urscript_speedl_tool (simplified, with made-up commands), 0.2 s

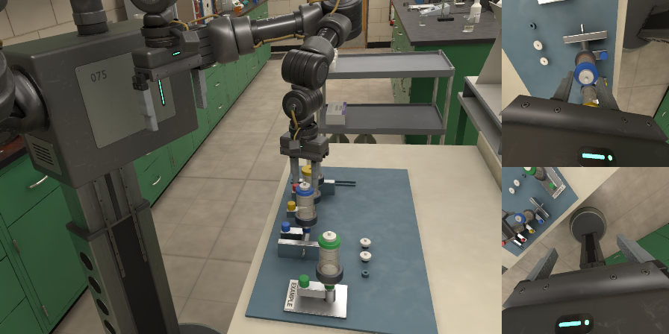R -154 244 702, 0 100 0, -62 0 -78, 110. L 92 526 909, 0 100 0, -83 0 55, 42. Camera 738, -4 46 89, 100 9 0

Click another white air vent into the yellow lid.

right: speedl(in_tool([0.000, 0.000, 0.000, 0.00, 0.00, 0.00]), a=5)
right: rq_move(0)
left: speedl(in_tool([-0.005, -0.080, -0.116, 0.00, 0.00, 0.00]), a=5)
left: rq_move(157)
